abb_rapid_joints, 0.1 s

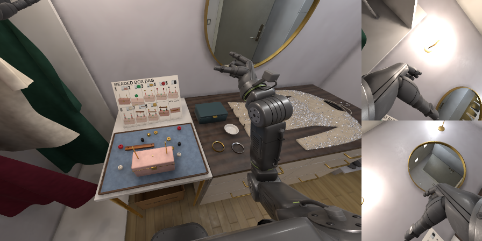R joints 24 22 5 141 15 -60 102, 507 -222 1328, 73 66 17, 64 -75 18, 61, tips 13 -11 103, 13 89 104, 5 36 64, -8 33 57, -18 33 51. L joints 67 48 -15 113 59 -50 100, 536 202 1491, 42 -90 7, -86 -43 -28, 81, tips 13 10 103, 18 -89 104, 3 -89 105, -11 -90 102, -24 -88 86. Torso joints 790. Base. Camera 134 -14 1463, 70 -12 -71, -17 -98 0
T_ROB_R: MoveAbsJ [24.4,21.6,5.3,141.3,15.0,-60.3,101.6], vmax, fine, tool0;
T_ROB_R: g_MoveTo 60.6;
T_ROB_R: Set_thumb [12.7,-10.6,103.2];
T_ROB_R: Set_index [12.6,88.8,103.8];
T_ROB_R: Set_middle [5.0,36.4,63.6];
T_ROB_R: Set_ring [-8.3,33.5,56.9];
T_ROB_R: Set_little [-17.8,33.0,51.0];
T_ROB_L: MoveAbsJ [66.6,48.5,-15.5,113.1,58.5,-49.7,99.5], vmax, fine, tool0;
T_ROB_L: g_MoveTo 80.6;
T_ROB_L: Set_thumb [12.6,10.3,103.3];
T_ROB_L: Set_index [17.8,-89.0,104.3];
T_ROB_L: Set_middle [3.3,-89.5,105.3];
T_ROB_L: Set_ring [-10.6,-90.1,102.1];
T_ROB_L: Set_little [-23.7,-87.9,85.8];
Set_torso [790.2];
Set_base [0.0,0.0,0.0];

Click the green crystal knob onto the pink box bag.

T_ROB_R: g_MoveTo 60.8;
T_ROB_R: Set_thumb [12.5,-10.3,103.3];
T_ROB_R: Set_index [13.0,89.0,104.2];
T_ROB_R: Set_middle [5.0,37.1,62.8];
T_ROB_R: Set_ring [-8.4,34.2,55.3];
T_ROB_R: Set_little [-18.0,33.0,50.7];
T_ROB_L: Set_index [16.2,-89.0,104.3];
T_ROB_L: Set_middle [3.3,-72.5,102.8];
T_ROB_L: Set_ring [-10.6,-81.1,102.6];
T_ROB_L: Set_little [-23.2,-84.4,87.3];
Set_base [0.0,0.1,0.0];
